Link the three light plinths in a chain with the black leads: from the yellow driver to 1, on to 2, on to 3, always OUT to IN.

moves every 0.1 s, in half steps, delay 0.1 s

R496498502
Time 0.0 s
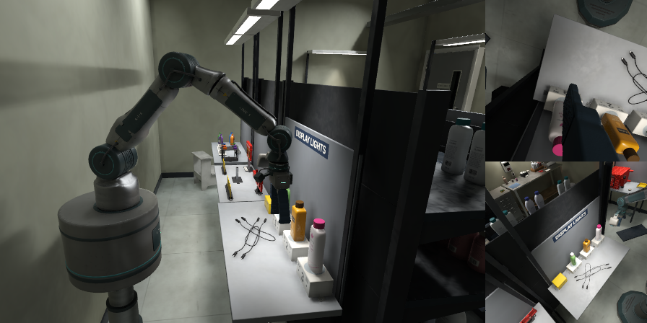C516 R533613475499600500484500599090e453498490

B501500503
B503502512
R498496502 B506504525
B509506538
B511507550
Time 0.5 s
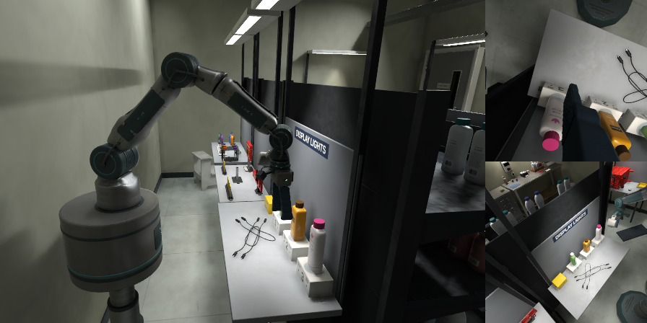C516 R535613483499600501480499598090e455498493

B513509559
B515510567
B517511574
B518512578
B518513580
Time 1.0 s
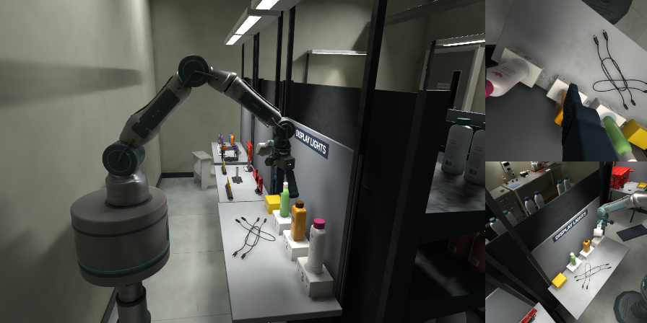C516 R542613521499600500460499592090e461498516

B518513580
B517512578
B516511573
B515510567
B513509559
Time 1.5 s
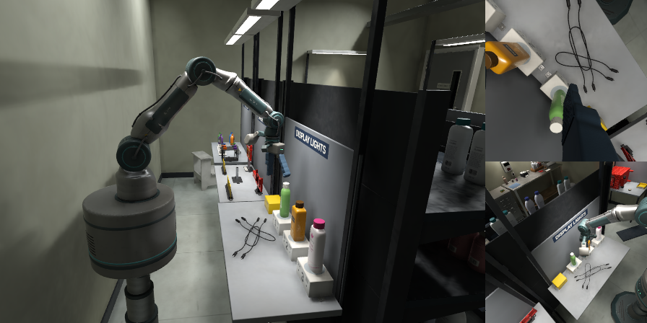C516 R536613578499600500434500575090e461498546

B511507549
B509506537
B506504524
R498498498 B502502511
hold
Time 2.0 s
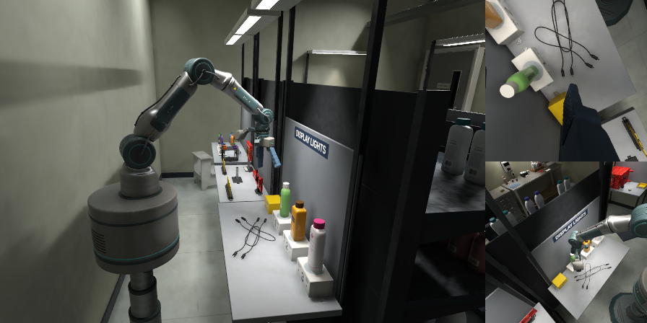C516 R528613604499600500424500565090e457498563

hold
hold
hold
hold
hold
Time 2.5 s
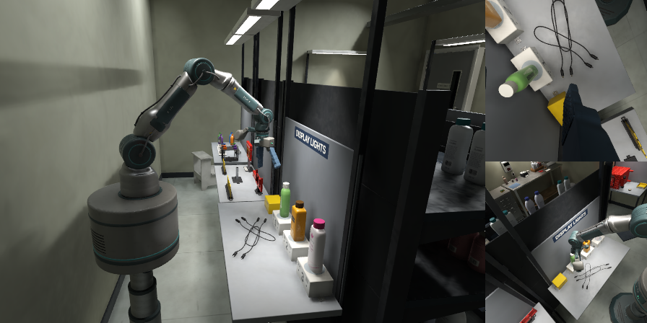C516 R528613604499600500424499565090e457498563

hold
R495468511504484503460
R497438525507468509460
R496412535508456513460
R497408537508452515500
R496418533508458515460
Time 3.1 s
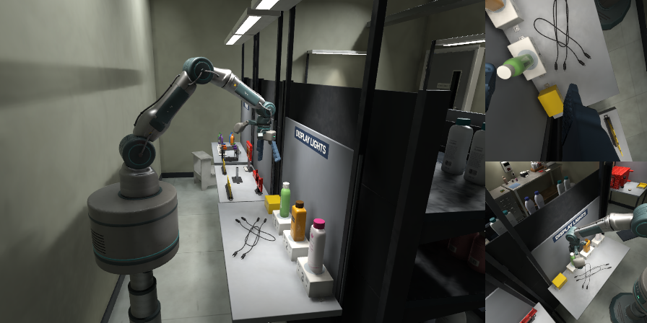C516 R528602608493600503413493549072e456497563

R495438525505468511469
R496466513503482506500
R495486505500494502500
hold
hold
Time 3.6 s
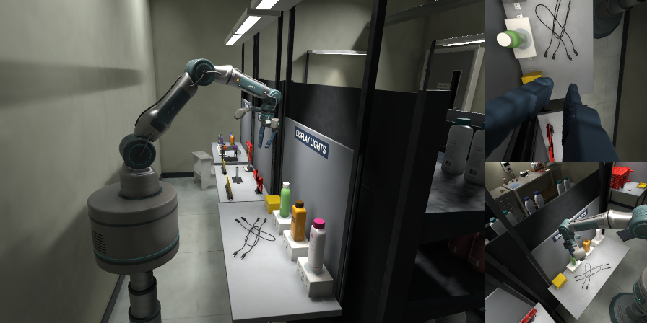C516 R527589613484599505405483526019e458499564

hold
hold
hold
R494496499
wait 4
R496500501
R496508501e505516505
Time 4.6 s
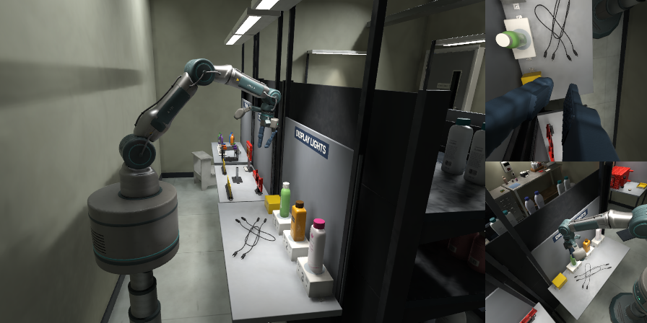C516 R527589613484599505405483526019e458498564

R496516501e504526503
R496524499e504534503
R496528499e504538503
R496534499e504544503
R496542501e505550505
